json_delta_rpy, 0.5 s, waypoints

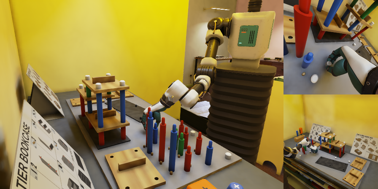R 597 -278 34, 8 1 -100, 32 -95 2, 12, tips 15 33 124, 24 61 125, 6 59 125, -10 43 56, -22 42 51. Base. Camera 1281 143 450, -79 -54 -30, -57 82 1

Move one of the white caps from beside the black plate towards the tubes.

{"arm": {"position": {"x": -0.8, "y": 0.0, "z": -1.5}, "grip": 0.23, "thumb": {"thumb_x": 0.0, "thumb_y": -5.9, "thumb_z": 0.1}, "index": {"index_x": 0.0, "index_y": 5.6, "index_z": 0.2}, "middle": {"middle_x": 0.1, "middle_y": 5.7, "middle_z": 0.2}, "ring": {"ring_x": -0.1, "ring_y": 0.3, "ring_z": -0.1}, "little": {"little_x": 0.4, "little_y": 0.0, "little_z": -0.1}}, "base": {"forward": 0.1, "left": 0.0, "turn_left": 0.0}}
